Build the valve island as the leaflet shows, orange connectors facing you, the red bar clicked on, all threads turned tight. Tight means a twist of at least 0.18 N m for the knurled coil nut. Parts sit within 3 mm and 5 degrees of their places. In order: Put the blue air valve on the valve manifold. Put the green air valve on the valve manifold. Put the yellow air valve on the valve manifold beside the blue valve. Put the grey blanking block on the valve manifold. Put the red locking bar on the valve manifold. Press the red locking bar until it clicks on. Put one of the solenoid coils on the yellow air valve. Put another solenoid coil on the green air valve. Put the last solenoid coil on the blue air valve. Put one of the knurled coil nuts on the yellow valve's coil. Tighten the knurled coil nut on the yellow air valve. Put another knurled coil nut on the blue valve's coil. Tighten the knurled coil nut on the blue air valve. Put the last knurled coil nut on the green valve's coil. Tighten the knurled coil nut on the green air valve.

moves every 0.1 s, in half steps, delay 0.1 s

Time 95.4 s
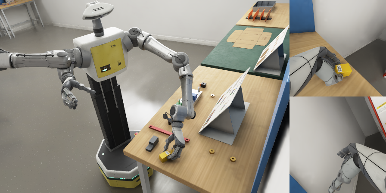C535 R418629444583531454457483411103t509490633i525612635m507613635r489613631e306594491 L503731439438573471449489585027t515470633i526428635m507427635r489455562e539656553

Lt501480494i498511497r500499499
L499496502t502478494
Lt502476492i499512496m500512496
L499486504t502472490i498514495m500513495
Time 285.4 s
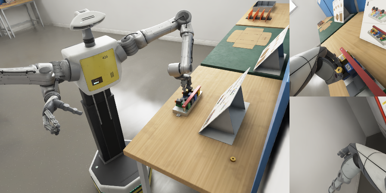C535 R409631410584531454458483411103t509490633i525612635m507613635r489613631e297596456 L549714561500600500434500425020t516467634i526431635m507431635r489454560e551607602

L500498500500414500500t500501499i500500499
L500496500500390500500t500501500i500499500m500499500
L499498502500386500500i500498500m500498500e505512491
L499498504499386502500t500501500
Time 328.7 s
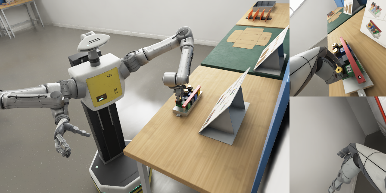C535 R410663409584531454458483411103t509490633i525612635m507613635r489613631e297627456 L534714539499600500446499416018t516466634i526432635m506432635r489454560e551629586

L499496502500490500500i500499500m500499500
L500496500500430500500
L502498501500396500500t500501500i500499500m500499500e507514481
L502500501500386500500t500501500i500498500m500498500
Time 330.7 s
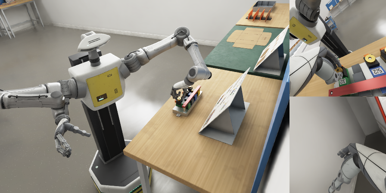C535 R410663409583531454458483411103t509490633i525612635m507613635r489613631e298627455 L534714539499600499583500444016t516465633i525434634m506431635r489456566e550634598

L496498501501616498500t501477491i499509497m500511495r500499497
L496498499501616498500t501481494i499506498m500509496r500499497
L496498501501616498500t500485495i499504499m500507497r500499497
L496498501501616498500t500488496i499503499m500506498r500499498e497480465
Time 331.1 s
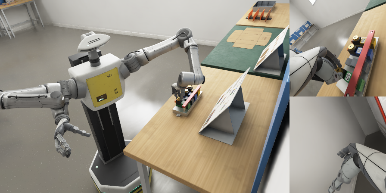C535 R410663409583531454458483411103t509490633i525612635m507613635r489613631e297628456 L534714539499600499526499403017t516465633i526435634m507431635r489455563e551632589

L495498502501616496500t500490497i499502499r500499498
L495498502501614496500t500491497m499505498r500499499
L497498503501588498500t500496499i500501500m500503499
L496498505501550498500t500499500i500501500m501500500r500501501
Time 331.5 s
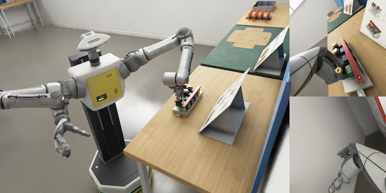C535 R410663409584531454458483411103t509490633i525612635m507613635r489613631e297627456 L534714538500600499447499415018t516466633i525433634m507431635r489454560e551628586

L499498504500490500500t500501500i500501500m501500500e498494493
L499496504502432501500i500499500m500499500
L499496502502398501500
L501498503500388500500t500501500i500498500m500498500
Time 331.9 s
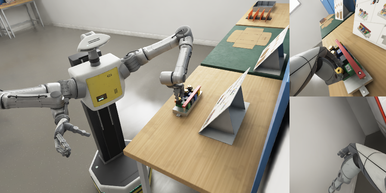C535 R409662410583531454458483411103t509490633i525612635m507613635r489613631e297627456 L534714539500600499448499415022t515469634i526432635m507430635r489455561e550628586

L503500503499386502500i500498500e505518516
L501500504499386502500
L501500504499386502500t500502500i500498500r500501503
L501500504500386500500i500498500r500501506
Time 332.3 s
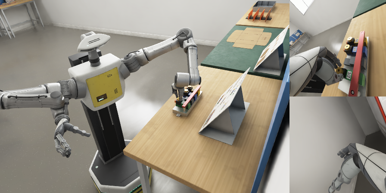C535 R410662410584531454458483411103t509490633i525612635m507613635r489613631e297628456 L534713539500600500526500403025t515469634i526430635m507428635r489455561e551632588

L501500504499386502500m499500500r500501506e491508569
L499500504497386501500r500500507
L499500504497386501500t500497500i500504500m500504500
L498500506498386499500t500497501r500500503
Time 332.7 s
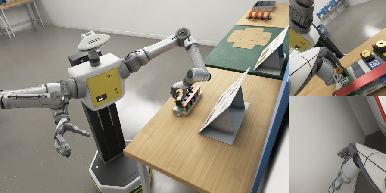C535 R410662409584531454458483411103t509490633i525612635m507613635r489613631e297627456 L534714539500600500588500453027t515471634i526428635m507428635r489457569e550634602

L499500504497412501500
L499500504497450501500t500499500i499500500
L499500502497480501500t501487496i499505498m499507497r500500498
L500498500498494499500t502478492i498510497m499511495r500500497
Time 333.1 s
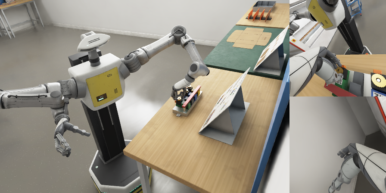C535 R409662410584531454458483411103t509490633i525612635m507613635r489613631e297627456 L534714540500600500599500513022t515468634i526432635m507430636r489457571e545635616

Lt501488496i499505498m499507497r500500497
L497498501t500488496i499506498m500508497r500500497
Lt500488496i499507498r500500497
L497498501500532500500t500486495m500509496r500500497
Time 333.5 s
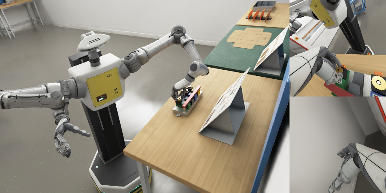C535 R410662410584531454458483411103t509490633i525612635m507613635r489613631e297627455 L534714539500600500599500516018t516466633i525432634m507431635r489456568e545636618

L499498502500578500500t500485495i499507498r500500497e527492429
L499498497500606500500t501483494i499508497m499510496r500499497
L499498497501614498500t501479493i499510497m499511496r500499497
L496498499501616498500t501476491i498511496m499513495r500499497
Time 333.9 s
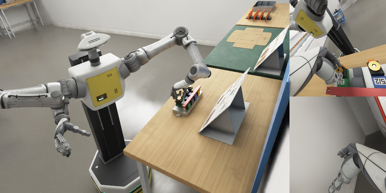C535 R410662410583531454458483411103t509490633i525612635m507613635r489613631e298627455 L534714540499600499596500472018t516466633i525433634m507431635r489456564e549635607

L496496499501616498500t501475490i498512496r500499498e512486417
L496496501501616498500t501475491m500513495
L496496499501616498500t501476491r500498499
L496498499501616498500t501478492i499511497m500512495e500482451
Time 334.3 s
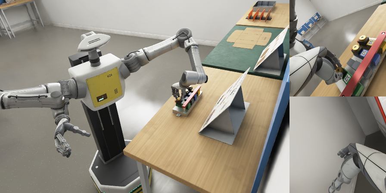C535 R410663410583531454458483411103t509490633i525612635m507613635r489613631e297628456 L534714539499600499545499411017t516466633i525433634m506432635r489455561e551633592

L496498501501616496500t500480493i499509497m500510496
L497496501501616496500t500483495i499508498m500509497
L497496501501614498500t500486496i499506498m500507497
L497498501501588498500t500493498i499503499m500503498e495486509
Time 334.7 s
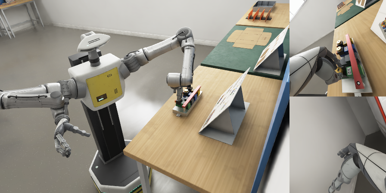C535 R410662409584531454458483411103t509490633i525612635m507613635r489613631e297627456 L534714539500600499465499406017t516466633i526434634m506432635r489453560e551629586

L497498503501550498500t500500499i500500499m500501500
L497496501500490500500i500499500m500499500
L499496502500432500500t500501500
L502498501500398500500i500499500e506512483
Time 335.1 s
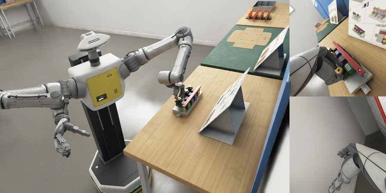C535 R409662410584531454458483411103t509490633i525612635m507613635r489613631e297627456 L534714539500600499435499424020t516468633i526432634m506431635r489453560e550628587

L502498501500388500500t500501500i500499500m500499500
L501498503500386500500t500502500i500498500m500498500
L501498504499386502500i500499500
L501500504499386502500t500501500e500514542
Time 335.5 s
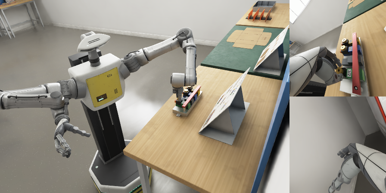C535 R410663409584531454458483411103t509490633i525612635m507613635r489613631e297627456 L534713539501600500516500401024t515470633i526430635m506429635r489453560e552632589

L501500504499386502500t500501500i500499500r500502504
L501500504497386501500t500501501i500498501m500499500r500503507
L501502504497386501500t500502501m501500500r500503510
L498502506497386501500t500498501i499503501m501504500
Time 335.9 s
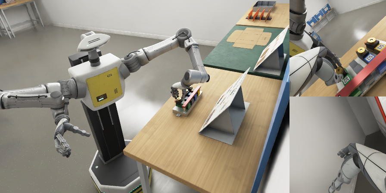C535 R410662409584531454458483411103t509490633i525612635m507613635r489613631e297627456 L534714539500600500577500436026t515471634i526429635m506428635r489455564e551634598

L498500506497388501500t500499500i499501500m501500500
L499498504497414501500t501488497i499505498m500505498r500499500
L499498502497450501500t502477492i499510496m499510495r500500497
L498498499498510499500t503468487i498515495m499516493e502494488
